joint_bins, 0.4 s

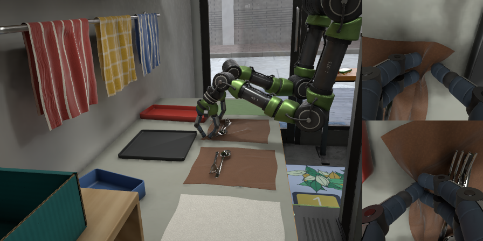R joints -24 6 110 -15 -78 -158, 520 -48 33, 0 0 -100, -100 0 0, 0, tips 0 -8 146, 12 3 147, -12 3 148. L joints -18 5 108 -12 -75 -163, 536 111 17, 0 0 -100, 100 0 0, 12, tips 0 19 146, 12 -10 147, -12 -10 147. Torso joints 549. Base. Camera 329 1328 515, 24 -91 -33, -97 -23 -6

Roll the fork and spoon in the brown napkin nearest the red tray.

128 128 127 128 128 128 0 128 128 128 128 128 128 128 128 128 127 127 129 126 129 129 0 128 125 128 128 133 128 128 132 128 128 128 128 128
